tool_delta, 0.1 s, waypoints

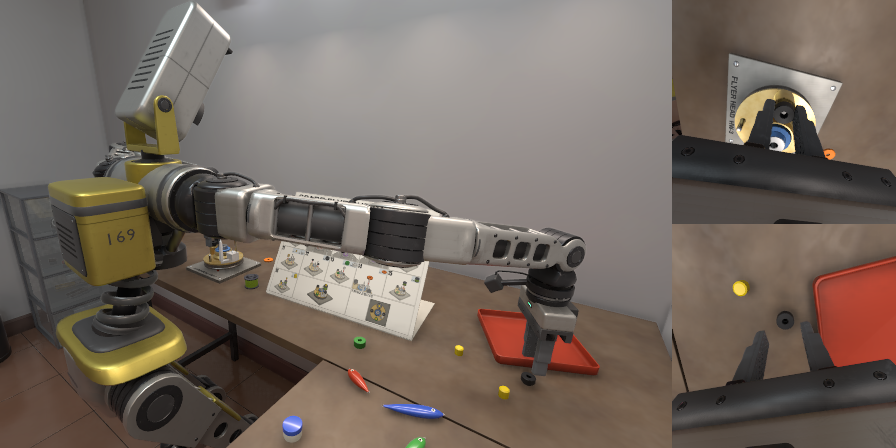R 361 398 517, 0 100 0, 19 0 98, 39. L -397 372 1051, 0 100 0, 55 0 83, 23. Base. Camera 453, 0 28 96, 100 -1 0

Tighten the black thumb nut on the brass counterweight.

R500500500500500499500 L500500500500500586477 B500500500
